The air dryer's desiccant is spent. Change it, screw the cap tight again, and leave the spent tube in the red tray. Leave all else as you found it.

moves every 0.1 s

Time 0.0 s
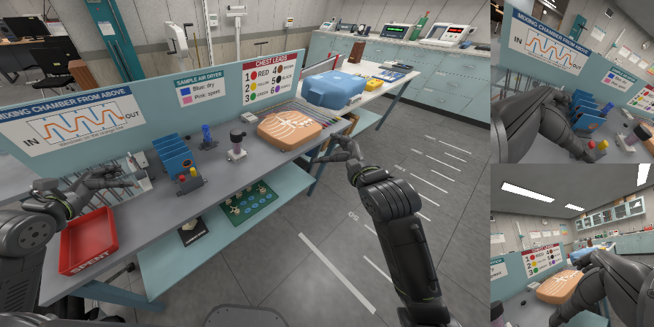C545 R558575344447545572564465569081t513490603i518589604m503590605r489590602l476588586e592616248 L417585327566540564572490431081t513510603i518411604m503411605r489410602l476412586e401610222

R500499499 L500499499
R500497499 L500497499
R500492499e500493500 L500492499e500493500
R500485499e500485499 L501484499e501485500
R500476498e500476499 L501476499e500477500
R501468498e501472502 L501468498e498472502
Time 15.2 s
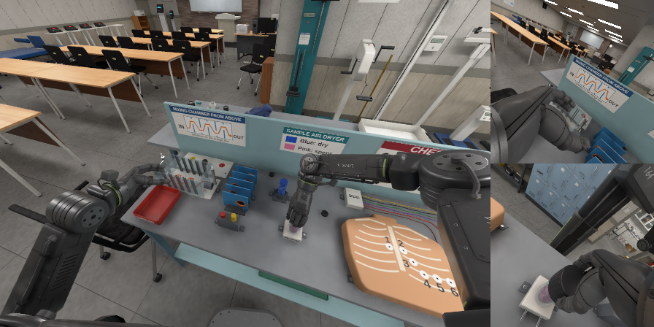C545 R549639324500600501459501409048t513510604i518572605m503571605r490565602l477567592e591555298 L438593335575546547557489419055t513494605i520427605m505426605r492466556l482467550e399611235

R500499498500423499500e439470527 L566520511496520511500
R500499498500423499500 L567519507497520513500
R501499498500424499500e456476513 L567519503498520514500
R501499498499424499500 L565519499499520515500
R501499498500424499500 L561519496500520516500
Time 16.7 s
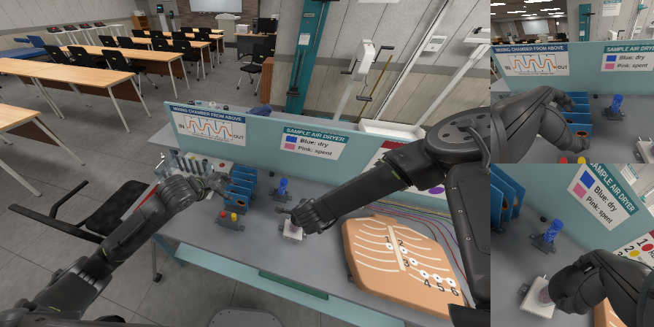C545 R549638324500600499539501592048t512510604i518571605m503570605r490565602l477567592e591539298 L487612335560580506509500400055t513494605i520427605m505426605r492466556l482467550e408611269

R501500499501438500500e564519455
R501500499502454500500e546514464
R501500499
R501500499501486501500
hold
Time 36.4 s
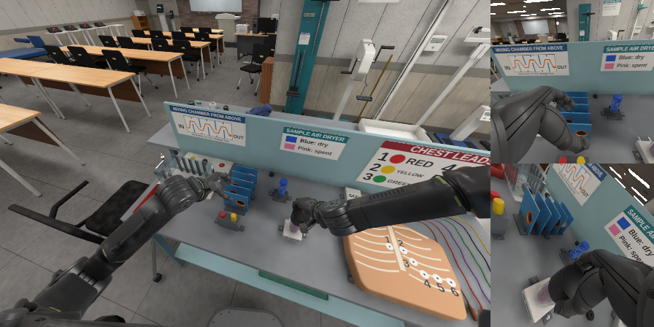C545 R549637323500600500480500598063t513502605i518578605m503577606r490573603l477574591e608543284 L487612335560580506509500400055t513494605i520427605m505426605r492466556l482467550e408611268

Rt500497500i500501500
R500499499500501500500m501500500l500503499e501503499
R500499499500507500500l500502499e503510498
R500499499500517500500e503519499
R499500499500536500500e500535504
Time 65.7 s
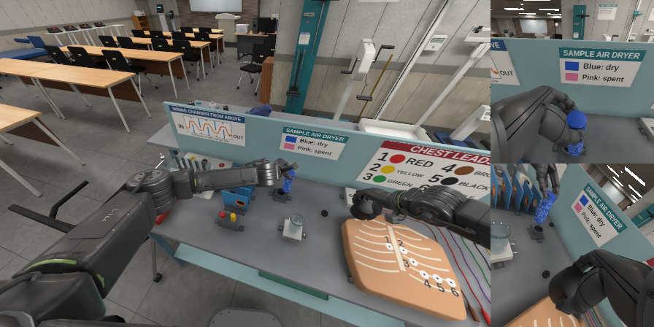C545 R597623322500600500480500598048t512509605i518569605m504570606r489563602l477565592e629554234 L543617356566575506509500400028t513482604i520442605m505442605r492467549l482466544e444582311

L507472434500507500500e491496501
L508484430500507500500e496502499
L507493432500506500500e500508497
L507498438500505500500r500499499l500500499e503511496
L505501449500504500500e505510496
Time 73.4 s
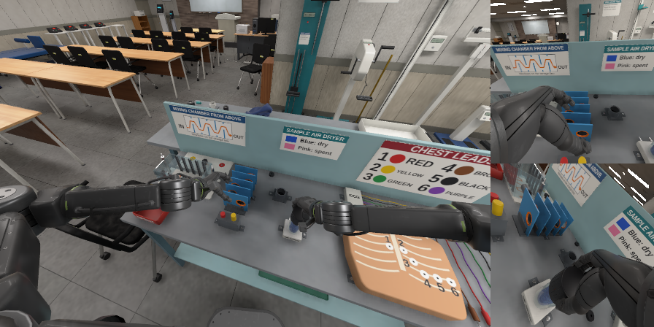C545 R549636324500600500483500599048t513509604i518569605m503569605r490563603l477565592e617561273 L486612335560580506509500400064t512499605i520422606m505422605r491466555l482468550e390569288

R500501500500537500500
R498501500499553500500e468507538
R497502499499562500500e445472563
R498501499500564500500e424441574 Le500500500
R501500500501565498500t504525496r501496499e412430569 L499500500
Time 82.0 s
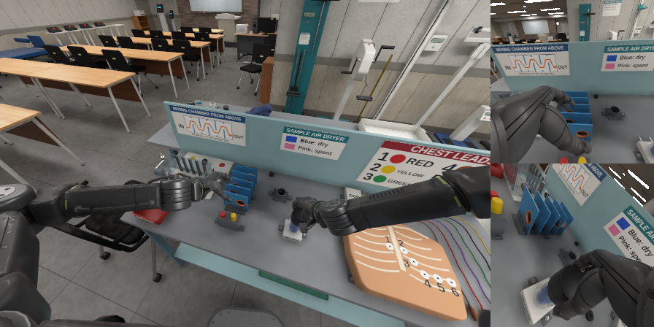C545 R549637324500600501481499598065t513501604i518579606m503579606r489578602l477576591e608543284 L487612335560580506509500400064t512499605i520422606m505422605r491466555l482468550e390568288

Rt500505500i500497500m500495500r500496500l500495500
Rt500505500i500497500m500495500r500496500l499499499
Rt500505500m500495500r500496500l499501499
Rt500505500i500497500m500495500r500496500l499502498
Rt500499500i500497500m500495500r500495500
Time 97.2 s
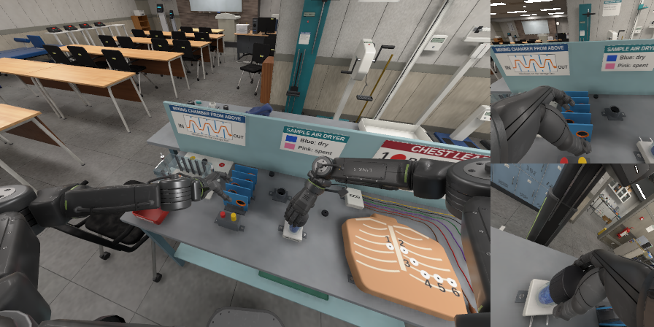C545 R550638323500600501427501431067t512500604i517579605m503579606r489580602l477580590e600556292 L487612335560580506509500400064t512499605i520422606m505422605r491466555l482468550e390569288

R499499499500424499500e442483536 Le501498501
R500498499500424499500e438473533
R500498499500424498500e437468528
R501498500500424498500e443467520
R501498500500424498500
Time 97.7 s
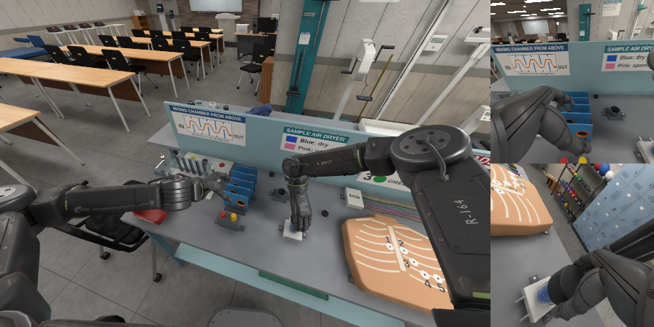C545 R549639323499600501530501405067t512500605i517579605m503579606r489580602l477580590e579547304 L487612335560579506509500400064t512499605i520422606m505422605r491466555l482468550e390569288

R502498499500424498500
R502499499500424498500
R501499499500424499500
R501499499500424499500
R500499499499424499500e502486497
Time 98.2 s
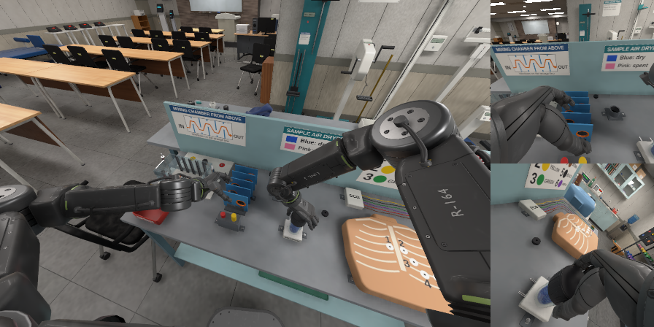C545 R550639323500600501597500476067t512500605i517579605m503579606r489580602l477580590e569538306 L487612335560579506509500400064t512499605i520422606m505422605r491466555l482468550e390569288

R500499499500424499500
R500499498500425500500e527495492
R500499498500425500500e545504487
R499499498500425500500e563512480
R499500498501425500500e574518471
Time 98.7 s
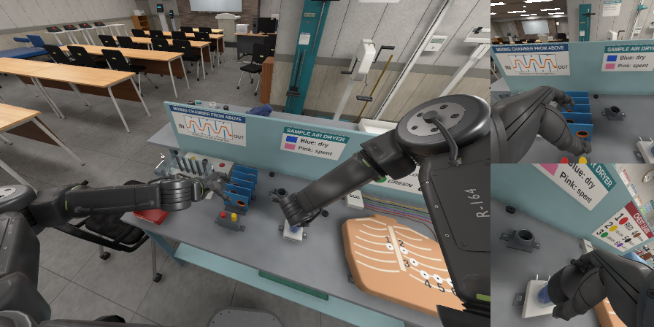C545 R550639324500600499571500570067t512500605i517579605m503579606r489580602l477580590e580536302 L487612335560579506509500400064t512499605i520422606m505422605r491466555l482468550e390569288

R500499498501425501500e579519460
R501499498501430501500e574518455
R501498498502440501500e563518455
R502499498502456500500e545516464
R502499499502474500500
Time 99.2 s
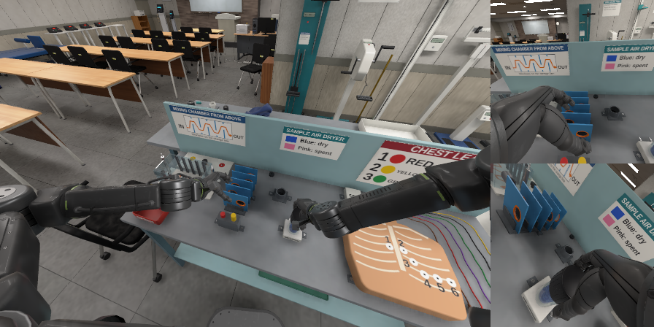C545 R549639323500600500491500600067t512500605i517579605m503579606r489580602l477580590e605543287 L486612335560580506509500400064t512499605i520422606m505422605r491466555l482468550e390569288

hold
hold
hold
hold
hold
Rt500505500i501496500m500495500r500494500l500496502
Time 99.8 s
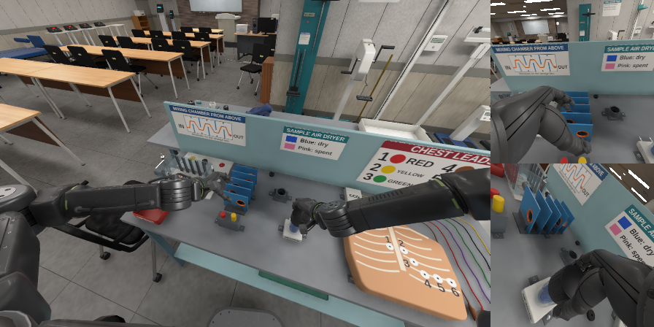C545 R549638323500600501480499598067t512500605i517579605m503579606r489580602l477580590e608544284 L487612335560580506509500400064t512499605i520422606m505422605r491466555l482468550e390569288

hold
Rt500505500i500496500m500495500r500494500l500496502
Rt500505500i500496500m500495500r500494500l500496501
Rt500505500i500496500m500495500r500495500l500495501
Rt500504500i500496500m500495500r500495500l500496500
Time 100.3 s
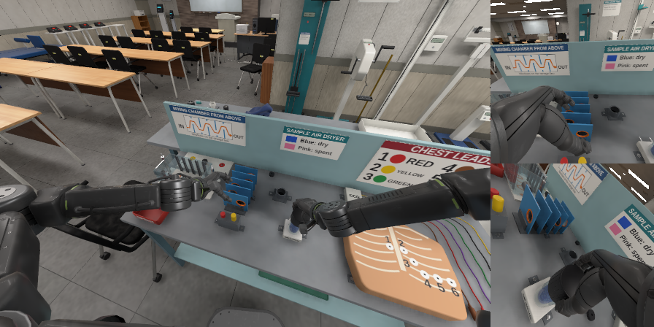C545 R549638323500600501480499598053t512507605i518573605m503572606r490570602l477571593e608544284 L487612335560580506509500400064t512499605i520422606m505422605r491466555l482468550e390569288

Rt500504500i500499500m500500499r500495500l500499499
Rt500505500i500498500m500498499r500498500l499499498
Rt501514499i500493500m500496499
Rt501521497i500488499m500493499
R500499499500504500500t501522496m500492499e502505499
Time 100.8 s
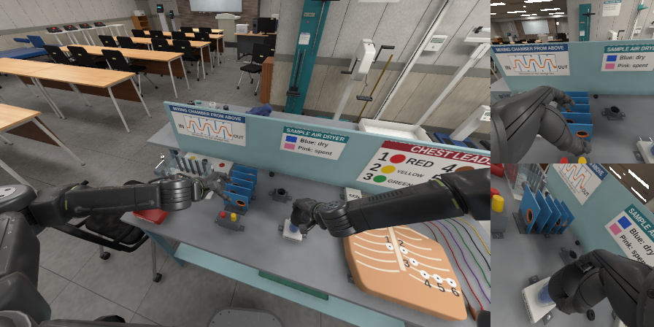C545 R549638323500600501480499598050t513510605i518572605m503572605r490567602l477567592e608544284 L487612335560580506509500400064t512499605i520422606m505422605r491466555l482468550e390569288

R500499499500511500500t501522496i499486499m500491499r500498500l500499500e502513499
R499500500500526500500m500491499e502527501
R500500500500545501500t502522496e494538507
R500500499500561501500t503523496e478534521
R499501498499571501500e449503544
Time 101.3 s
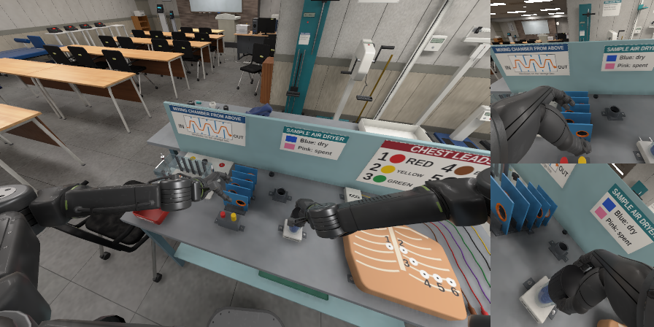C545 R549638324499600500520500598049t512509605i518571605m503570605r490565602l477567591e607553286 L487612335560580506509500400064t512499605i520422606m505422605r491466555l482468550e390569288

R499500498500575500500e423471555
R500499499500576498500e413459552
R501499499500577497500e420466539
R502499499500578497500e432475526
R502499499501578498500e445483517
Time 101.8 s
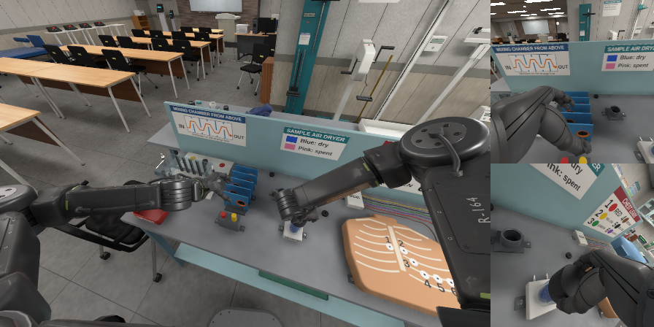C545 R550639323499600499593501536048t512510605i518571605m503570605r489565602l477567592e581543303 L487613335560579506509500400064t512499605i520422606m505422605r491466555l482468550e391569288

R502499499501578499500e464492510
R501499499501578500500e480503506
R501499499500578500500e491506503
R501499499500578500500
R501499499500577500500
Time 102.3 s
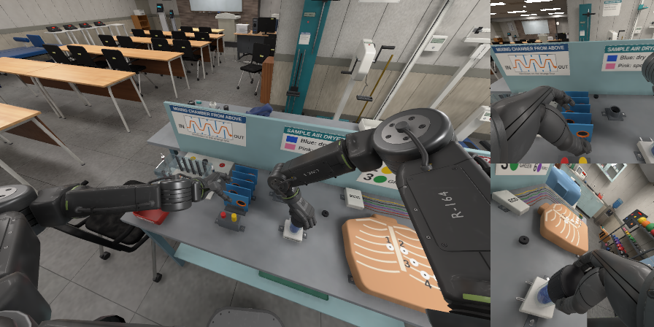C545 R550639323500600500584500446049t513509605i518570606m503569605r489565602l477567592e572543305 L487613335560579506509500400064t512499605i520422606m505422605r491466555l482468550e391569288

R501499499500577501500e523515495
R502499499500577501500
R502499499500578500500
R502499498500578500500e546512482
R502499498500572500500e552515476
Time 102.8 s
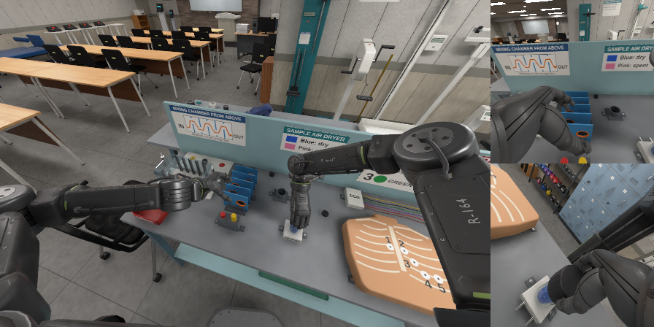C545 R549639323500600500498500400049t512509605i518570606m503569605r489565602l477567592e583547301 L487612335560579506509500400064t512499605i520422606m505422605r491466555l482468550e390568287

R502499498500562501500e552518473
R501499498500552501500e545517472
R501499498500544501500e540517472
R501499498500540500500
R501499498500538500500
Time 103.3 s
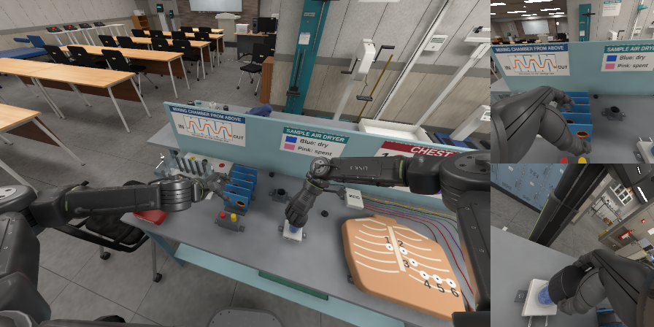C545 R549640323500600500429500429048t510509604i518570606m503570605r489565602l477567592e600554291 L486613335560580506509500400064t512499605i520422606m505422605r491466555l482468550e390569287

R500499498500537500500
R500499499501537500500
R500499499501537501500t509524496i499489499m501492499e521499480
R500499499501537501500e521503478
R500499499500531501500t512524496
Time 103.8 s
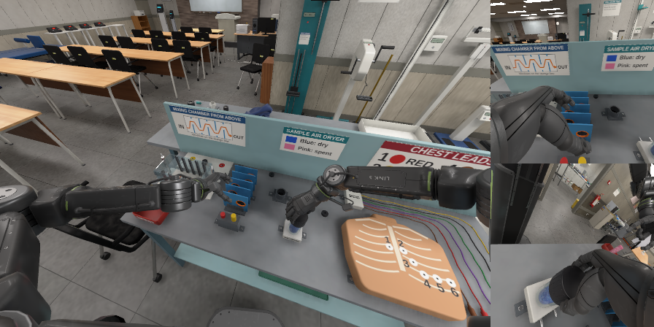C545 R549639323500600500403500475047t505510604i519570606m504570606r489565602l477567592e609553284 L487613335560580506509500400064t512499605i520422606m505422605r491466555l482468550e390569288

R500498499500521500500
Rt518523496i497488498
Rt520523496m499491498
Rt522523496i496488498
hold
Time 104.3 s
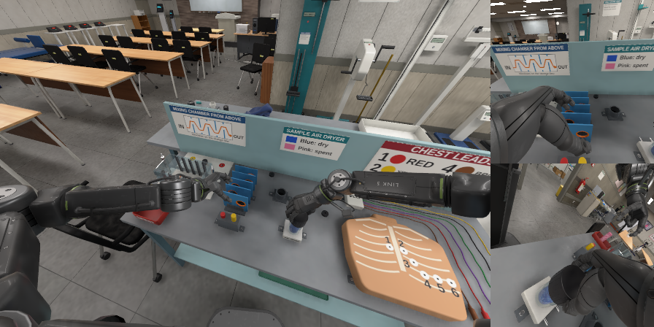C545 R549639323500600500400500491047t503511603i520570605m504570605r490565602l477567592e611553281 L487613335560580506509500400064t512499605i520422606m505422605r491466555l482468550e390569287

hold
Rt512512500i498494500m499496500
Rt499500500i500499500m501500500
Rt500499500i500501500m500501500r500501500l500501500
R500499499501502500500t501499500i500502500m500501500r500502500l500502500
Rt502498500i500502500m500502500r500503500l500503500
Rt501498500i500503500m500503500r500504500l500504500
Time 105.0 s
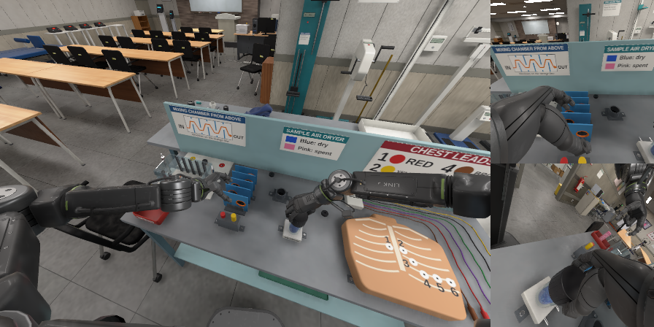C545 R549639323500600500400500493052t502508603i520572605m505573606r489567602l477569592e611553281 L487613335560580506509500400064t512499605i520422606m505422605r491466555l482468550e390569288

Rt505490500i499507500m500508500r500511500l500511499
Rt507488501i498510500m499511500r500514500l500512497
Rt508491501i498507500m499507500
Rm499502500
R500497499t504500500i499500500m500499499r500502500
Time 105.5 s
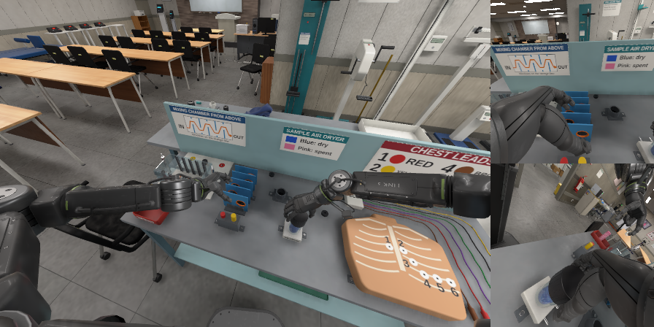C545 R549639323500600500400500493073t510496604i518582605m504582606r489581602l477582589e612553281 L487613335560580506509500400064t512499605i520422606m505422605r491466555l482468550e390569288

R500492499m500499499
R500483499
R500472498
R504465495503500499500e512485484
R511461491509500498500e520487472
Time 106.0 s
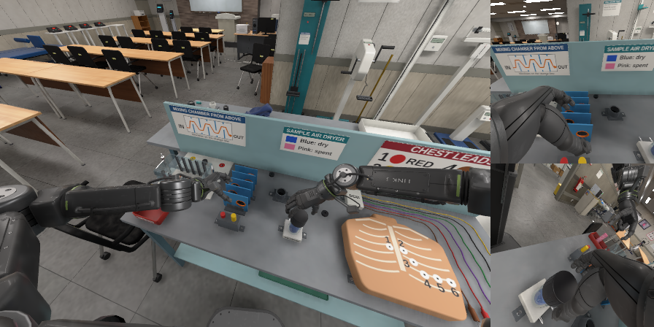C545 R550631323501600502400501493072t512497604i518582605m504582605r489582602l477582589e613549279 L487613335560579506509500400064t512499605i520422606m505422605r491466555l482468550e390568288

R519465486515500496500e527493459
R524473483520500496500e531499448
R527481481523500495500e529507444
R528486480524500495500
R528487480524500495500
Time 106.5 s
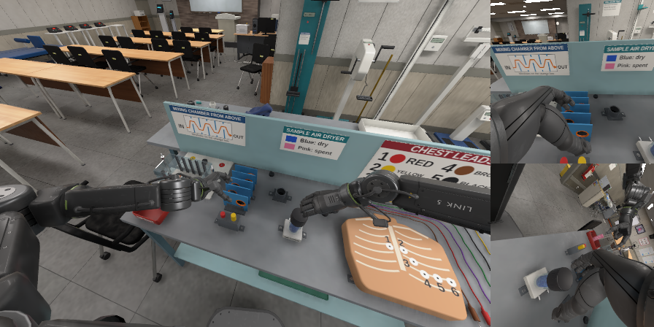C545 R560621318507595529401508495072t512497604i518582605m504582605r489582602l477582589e624549260 L487612335560580506509500400064t512499605i520422606m505422605r491466555l482468550e390569288

R527488481524500495500
R525489481522500495500
R523490484520500495500
R518492487516500496500
R513495491511500497500
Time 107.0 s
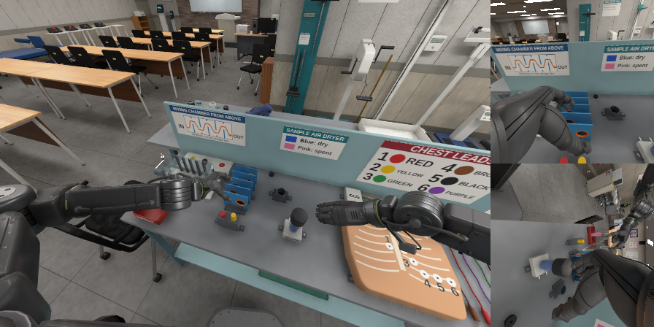C545 R569617313512583554401516498072t512497604i518582605m504582605r489582602l477582589e629553237 L487612335560580506509500400064t512499605i520422606m505422605r491466555l482468550e390569289

R508497494507500498500
hold
hold
hold
R500499498
hold
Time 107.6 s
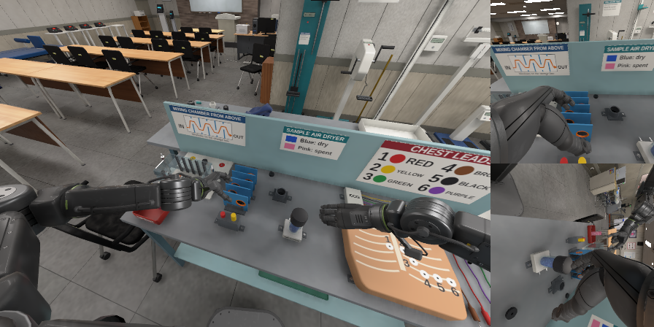C545 R571616312513581558401517499072t512497604i518582605m504582605r489582602l477582589e629555232 L487612335560580506509500400064t512499605i520422606m505422605r491466555l482468550e390569288

hold
hold
hold
hold
hold
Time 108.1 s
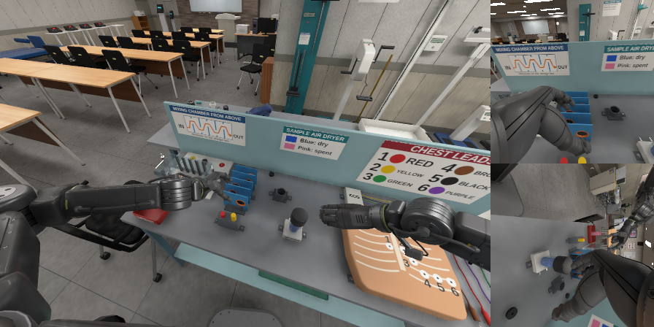C545 R571616312513581557401517499072t512497604i518582605m504582605r489582602l477582589e629555231 L487612335560580506509500400064t512499605i520422606m505422605r491466555l482468550e390569288

hold
hold
hold
hold
hold
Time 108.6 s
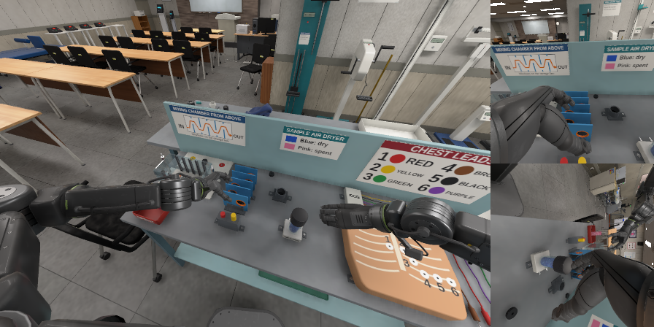C545 R571616312513581557401517499072t512497604i518582605m504582605r489582602l477582589e629555231 L487612335560580506509500400064t512499605i520422606m505422605r491466555l482468550e390569288

done
